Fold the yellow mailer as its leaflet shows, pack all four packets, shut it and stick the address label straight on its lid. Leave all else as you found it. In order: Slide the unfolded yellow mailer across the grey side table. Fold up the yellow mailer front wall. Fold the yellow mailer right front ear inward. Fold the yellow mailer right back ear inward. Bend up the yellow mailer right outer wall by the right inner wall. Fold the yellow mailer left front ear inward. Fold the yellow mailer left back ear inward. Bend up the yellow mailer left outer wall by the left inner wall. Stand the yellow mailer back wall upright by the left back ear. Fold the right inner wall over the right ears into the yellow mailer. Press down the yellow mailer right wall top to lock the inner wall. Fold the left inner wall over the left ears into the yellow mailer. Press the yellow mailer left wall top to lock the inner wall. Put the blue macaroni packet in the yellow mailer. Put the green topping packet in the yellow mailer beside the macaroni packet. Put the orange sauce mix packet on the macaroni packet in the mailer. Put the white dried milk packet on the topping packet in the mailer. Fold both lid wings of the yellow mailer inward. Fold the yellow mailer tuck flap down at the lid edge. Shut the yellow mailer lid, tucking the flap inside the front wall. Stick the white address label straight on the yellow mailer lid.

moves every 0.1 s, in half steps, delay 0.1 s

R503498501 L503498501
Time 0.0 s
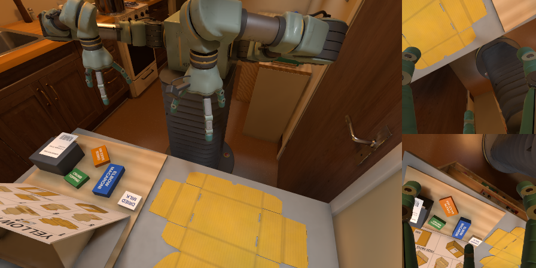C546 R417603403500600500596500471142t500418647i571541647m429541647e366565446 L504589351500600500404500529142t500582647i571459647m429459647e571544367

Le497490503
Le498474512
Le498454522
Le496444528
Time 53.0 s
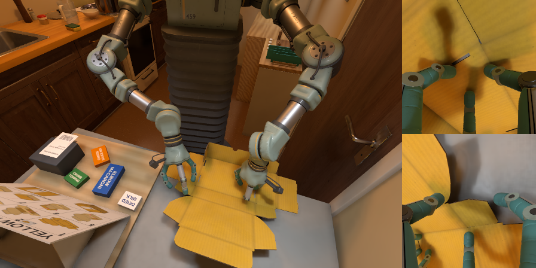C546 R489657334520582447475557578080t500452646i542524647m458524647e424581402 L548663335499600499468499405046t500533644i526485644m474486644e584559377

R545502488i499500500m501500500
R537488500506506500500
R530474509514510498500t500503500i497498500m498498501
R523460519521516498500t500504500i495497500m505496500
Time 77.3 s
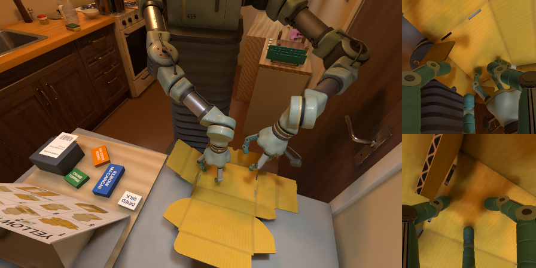C546 R518662352499600500596501471056t500460646i530516645m470516645e472572395 L551635348472596507468498405061t500539647i533481646m467481647e614565395

L514492460509448511500t500501500i501499500m498499500
L512500461508448514500m499499500
L512504461508448514500t500502500i501499500m499499500
L512504461508448514500
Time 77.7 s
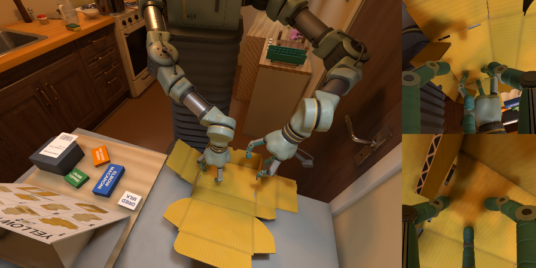C546 R518662352499600500596501471056t500460646i530516645m470516645e472572395 L553634342465594503494501400063t500539647i534480646m466480647e614566396

L512504461508448514500i501499500m499499500
L512504461508448514500
L512504461508448514500t500501500i502499500m499499500
L512504461508448514500
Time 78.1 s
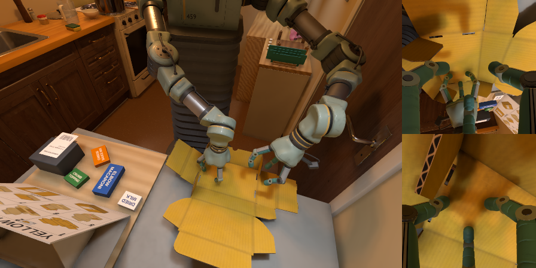C546 R518662352499600500596501471056t500460646i530516645m470516645e472572395 L555634336458591497521506402065t500541647i535480646m465480647e614569398

L512504461508448514500t500502500m498499500
L510504461508448514500
L510504461507448512500i501499500
L511504463507448512500
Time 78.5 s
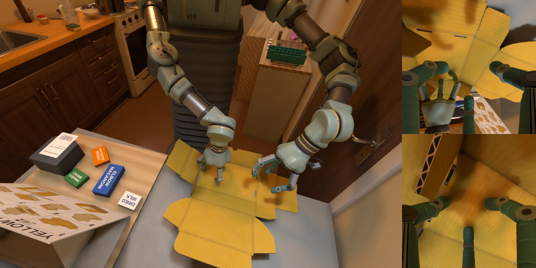C546 R518662352499600500596501471056t500460646i530516645m470516645e472572395 L557635330454588488546512412068t500542647i536479646m464479647e614571399

L512504461507448512500t500501500i502499500m499499500
L512502461506448515500
L510504461508448514500t500502500m498499500
L511506463506448515500
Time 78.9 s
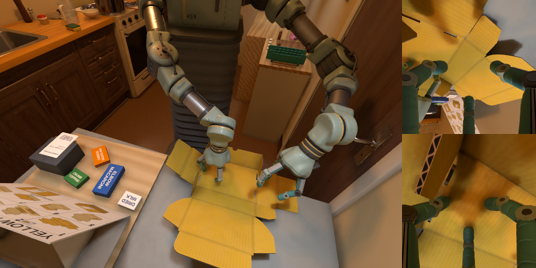C546 R518662352499600500596501471056t500460646i530516645m470516645e472572395 L559636324453586480564518426070t500543647i537478646m463478646e613574400

L509508464508450514500t500502500i501499500e484526504
L508518467507452512500
L507528469507456512500t500502500i502499500m498499500
L505542474506466508500
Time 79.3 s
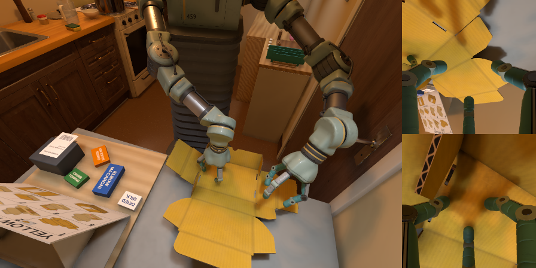C546 R518662352499600500596501471056t500460646i530516645m470516645e472572395 L560637318453583471580526445073t500545647i538478646m462478646e612577401

L502554478t500502500i503499500m498499500
L499568483
L497580486t500502500i502499500m498499500
L497588488t500502500
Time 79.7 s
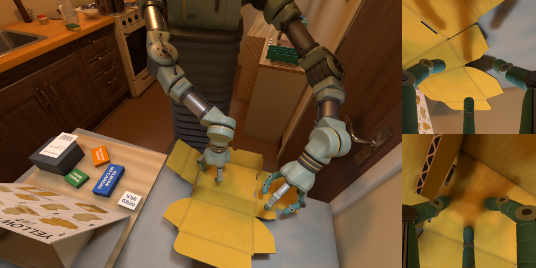C546 R518662352499600500596501471056t500460646i530516645m470516645e472572395 L561646314454582466585531458078t500547647i541477646m460477646e608582400

L494586492
L482566499
L468538507
L457516511
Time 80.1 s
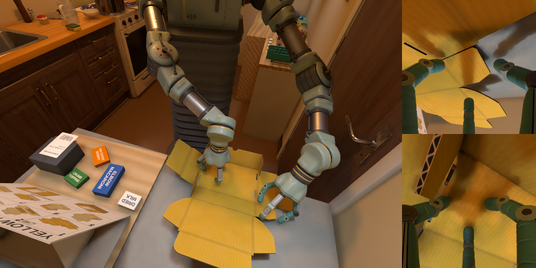C546 R518662352499600500596501471056t500460646i530516645m470516645e472572395 L560658313454582466586531458080t500549647i541476646m459476646e600587399

L455502516t500499500i499501500m501501500
L467488520507494497500i500500501m500501500
L480474525515490494500t500499500i498501501m503502500
L487460527522484491500t500491499i490505499m510505499
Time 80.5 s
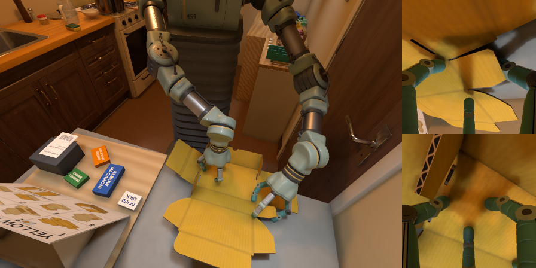C546 R518662352499600500596501471056t500460646i530516645m470516645e472572395 L555659315455583466586530460082t500551647i541477647m459477646e598588399

L487454531526480489500t500482497i481511495m519510496
L483456533527478487500t500474495i474515491m526514492
L479458532527476487500
L473464528524476486500t500503503i510494504m491495504
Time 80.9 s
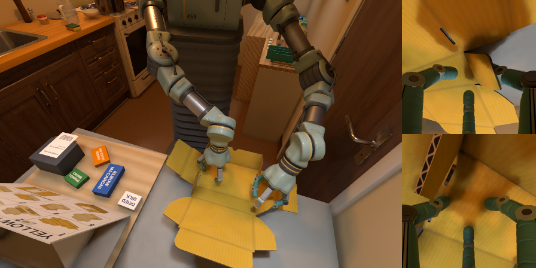C546 R518662352499600500596501471056t500460646i530516645m470516645e472572395 L553653319463589473591530472036t500532643i519489641m480488641e602584398

L465470525523476488500t500507504i514492507m486493506
L457478522520476492500t500507504
L450484516517476495500t500500502i503498502m497498502
L447492513513476501500t500498501m500500501
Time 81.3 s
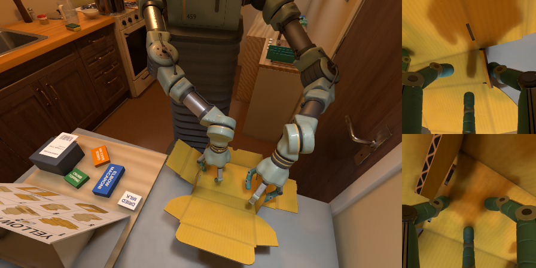C546 R518662352499600500596501471056t500460646i530516645m470516645e472572395 L549649323470593479595527485054t500538647i529483646m471483646e601581395

L445500509509476507500t500497500
L448510506507480512500t500496499
L449516502507484517500t500496499
L455522497509490516500t500496499
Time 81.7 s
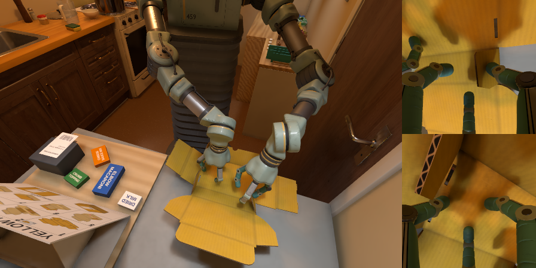C546 R518662352499600500596501471056t500460646i530516645m470516645e472572395 L541649324470594481595530500054t500536648i530483647m471483647e597582394

L458526493511496515500t500496499
L466528490510500513500t500497499
L472528490509502511500t500498499
L482520492
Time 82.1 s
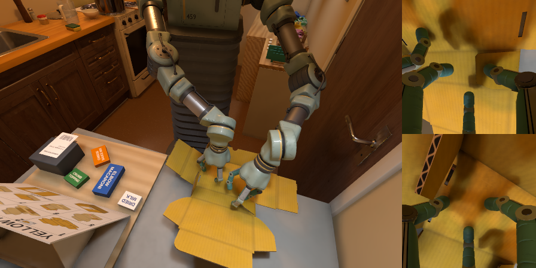C546 R518662352499600500596501471056t500460646i530516645m470516645e472572395 L535653323464592485593537504051t500533647i530483647m471483647e591585393

hold
hold
hold
Lt500501500
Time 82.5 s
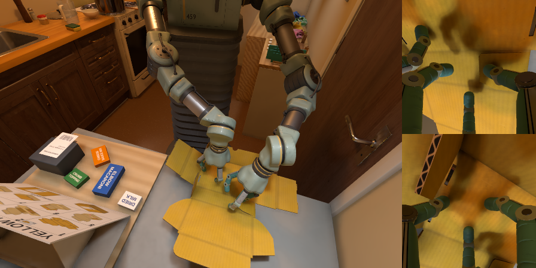C546 R518662352499600500596501471056t500460646i530516645m470516645e472572395 L533655323461591487592539504051t500532646i530483647m471483647e587586392

hold
L503494501499500498500
L513470505495498493500t500502500
L530440509490498487500t500503500i501500500m499499500
L546410512486504482500
L557396511487508479500t500504500i502499500m498499500
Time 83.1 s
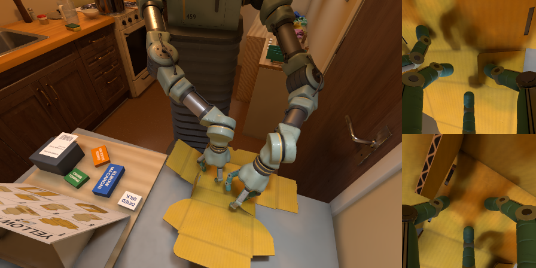C546 R518662352499600500596501471056t500460646i530516645m470516645e472572395 L534652323464592485593537504052t500534646i530483647m471483647e590585392

L563400511491508482500t500502501
L568416513495502487500i502499500m498499500
L570448519498486496500t500501500
L572478527500470504500t500501500i502499500m498499500
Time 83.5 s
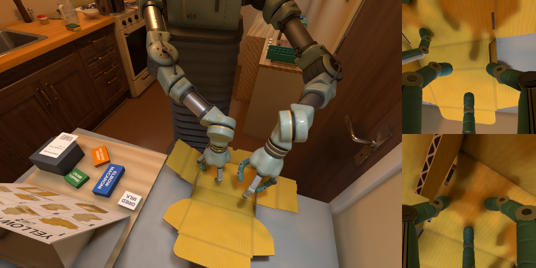C546 R518662352499600500596501471056t500460646i530516645m470516645e472572395 L544637325472594480596528499057t500537647i531482647m469482647e602577393

L569502532499456509500
L569514537500450511500t500502500i502499500m498499500
L567518537498448512500
L569520537499448513500t500502500i502499500m497499500
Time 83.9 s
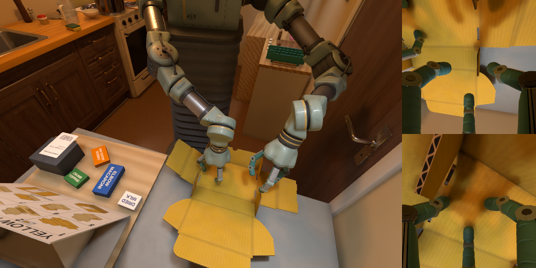C546 R518662352499600500596501471056t500460646i530516645m470516645e472572395 L555635329474593475594531516061t500538647i533481647m467481647e611577400

L567520537499448513500
L568520535499446513500t500502500i502498500m498498500
L566520536500446511500
L566520536500446511500t500503500i502498500m498498500
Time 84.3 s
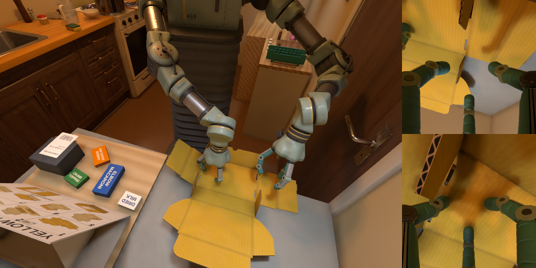C546 R518662352499600500596501471056t500460646i530516645m470516645e472572395 L565639334475591467584537540065t500540647i535480647m465480647e620580411

L567520537500446511500
L567520537499448513500t500503500i503499500m498499500
L566522536498448512500
L564524534498448512500m498499500
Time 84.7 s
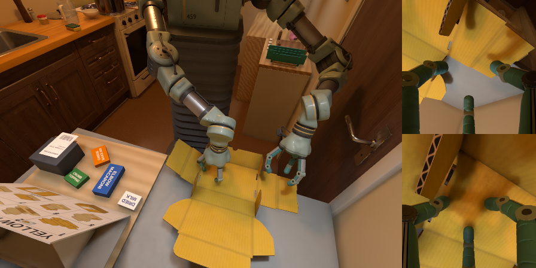C546 R518662352499600500596501471056t500460646i530516645m470516645e472573395 L574641339479590462569541559070t500543647i537478647m463478647e625581420

L555532529500452511500e511524558
L545542525499460509500e496540554
L533558517500472506500e477558548
L522572512e467564540
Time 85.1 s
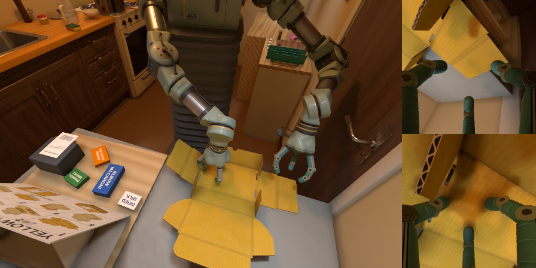C546 R518662352499600500596501471056t500460646i530516645m470516645e472572395 L584646344485589456547546576073t500545647i538478647m462477647e628584430

L512584508
L505586502
L498566490
L492540475
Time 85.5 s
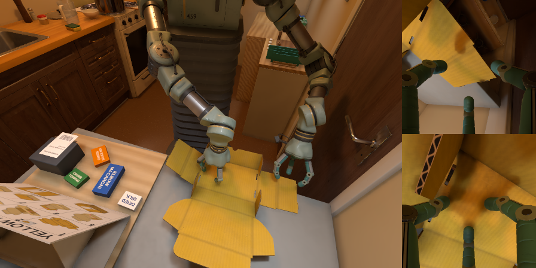C546 R518662352499600500596501471056t500460646i530517645m470516645e472573395 L587658345487588455541546579073t500545647i538478647m461477647e623593435

L487514464
L484502461499502498500
L482486473500514494500
L484472487502528488500
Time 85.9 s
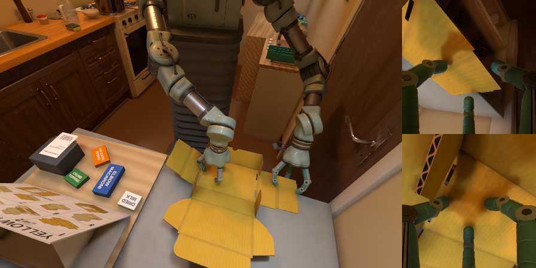C546 R518662352499600500596501471056t500460646i530516645m470516645e472572395 L586663342487588455541546579073t500545647i538478647m461477647e618596432

L484460498502540484500
L483454505503546481500
L480454508506548482500e528446463
L479452506507550484500
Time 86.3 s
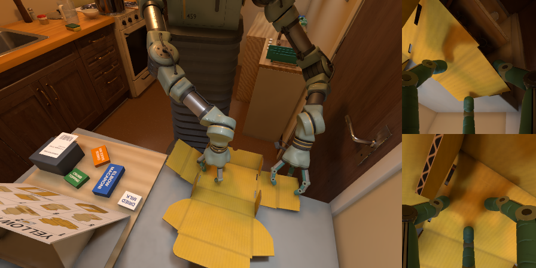C546 R518662352499600500596501471056t500460646i530517645m470516645e472572395 L584659339486589457553543573074t500546647i538478647m461477647e620593428

L478454509510550487500
L475456508511550489500
L474456511513550488500t500498499
L471456510513552488500t500497499
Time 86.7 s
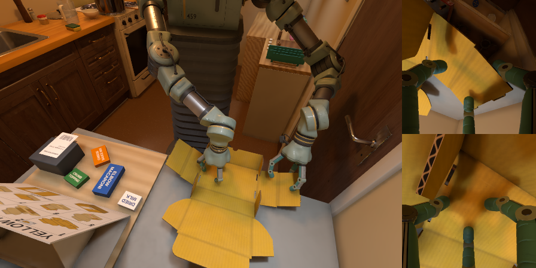C546 R518662352499600500596501471056t500460646i529517645m470516645e472572395 L581652341483592466575535556075t500546647i538478647m461477647e623585422

L470456510513552488500
L470456512511552491500
L467456514512552493500
L466458516511552495500
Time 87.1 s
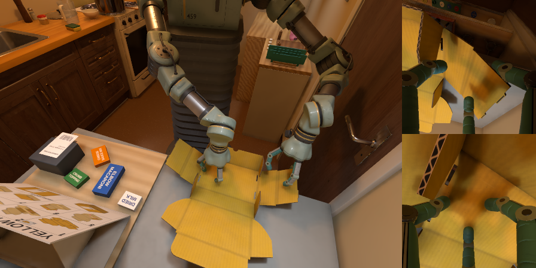C546 R518662352499600500596501471056t500461646i529517645m470517645e472572395 L576647343481595476589527536074t500545646i538478647m461477647e624580416

L464458517511552495500
L464458517511552495500t500498500
L461460520510552494500
L460462523512552493500
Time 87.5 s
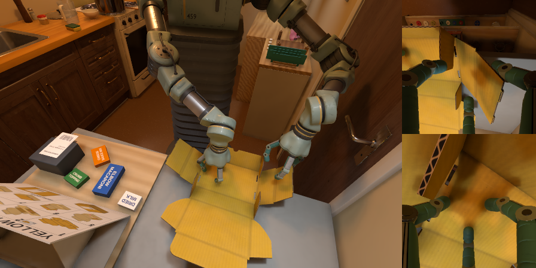C546 R518662352499600500596501471056t500461646i529518645m470517645e472572395 L572642345478597486596524516074t500545646i538478647m461477647e623575411

L456466524512550493500
L454466525512550493500
L449470528510544494500
L444472527508536494500t500500501
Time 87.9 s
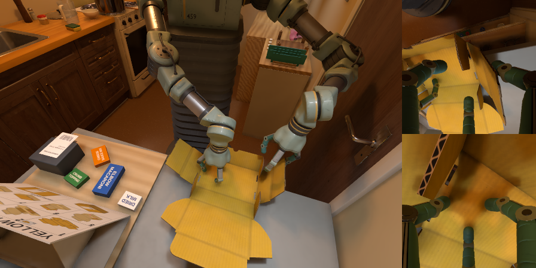C546 R518662352499600500596501471056t500461646i529518645m470517645e472572395 L566636349479598497598520491073t500544646i538478647m461477647e620572405

L437476526505524496500
L438476523
L467464514
L502452506
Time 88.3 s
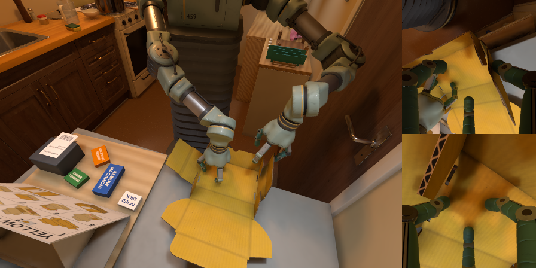C546 R518662352499600500596501471056t500461646i529518645m470517645e472572395 L557632353482598505595518474074t500546647i538478647m461477647e616570400

L530444494t500498499
L538448487501500502500i499500500m500501500
L529464475502500499500t500495499i494503499m505503499
L515482463500502496500t500493499i491505498m509506498
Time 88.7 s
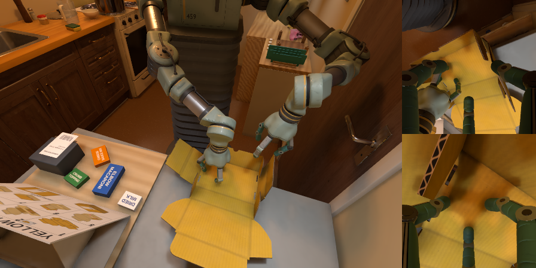C546 R518662352499600500596501471056t500461646i529518645m470517645e472572395 L559625353483598505595518473073t500544647i538478647m461477647e618566400

L501502454499502492500t500492499i490506498m510506498
L489516446498502490500t500496500i497502500m503502500
L483526442498500490500t500496500i496502500m504502500
L480528441500500489500t500499501i499500501m501500501
